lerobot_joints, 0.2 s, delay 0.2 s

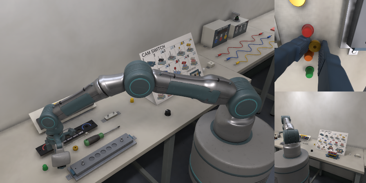R joints -63 69 52 5 61 -24, 350 658 12, -8 1 -100, -99 10 8, 23. Torso joints 169. Base. Camera -475 775 956, 69 -42 -59, -52 -86 0
{"j1.pos": -62.6, "j2.pos": 69.4, "j3.pos": 51.6, "j4.pos": 5.0, "j5.pos": 60.7, "j6.pos": -24.3, "grip.pos": 26, "t1.pos": 168.8, "forward.pos": 0.0, "left.pos": 0.0, "turn_left.pos": 0.0}

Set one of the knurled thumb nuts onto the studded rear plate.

{"j1.pos": -61.4, "j2.pos": 61.7, "j3.pos": 61.6, "j4.pos": 5.2, "j5.pos": 58.4, "j6.pos": -23.6, "grip.pos": 17, "t1.pos": 168.8, "forward.pos": -0.1, "left.pos": 0.1, "turn_left.pos": 0.0}
